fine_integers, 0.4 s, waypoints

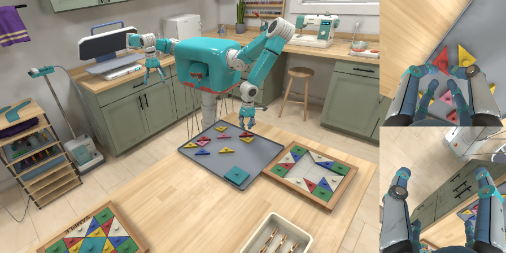R 417 -40 297, 0 0 -100, 0 100 0, 126, tips 0 -73 123, 72 0 123, 0 72 123, -72 0 123. L 242 466 70, 1 -1 -100, 15 99 0, 25, tips 0 19 123, 19 0 123, 0 -20 123, -19 0 123. Base. Camera 1126 976 766, -56 -61 -56, -69 72 -10
41694,-3999,29701,-28,-31395,-2,12610,0,-7258,12321,7237,0,12328,0,7239,12327,-7237,0,12328,24168,46579,6999,2367,31245,-88,2543,0,1922,12268,1907,0,12264,0,-1960,12314,-1936,0,12340,0,0,0

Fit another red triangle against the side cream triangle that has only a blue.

41716,-3983,29694,-29,-31402,-2,12610,0,-7253,12323,7235,0,12329,0,7235,12329,-7235,0,12329,24038,46688,3649,2220,31274,-100,1883,0,1572,12368,1557,0,12364,0,-1511,12314,-1385,0,12340,4,0,0
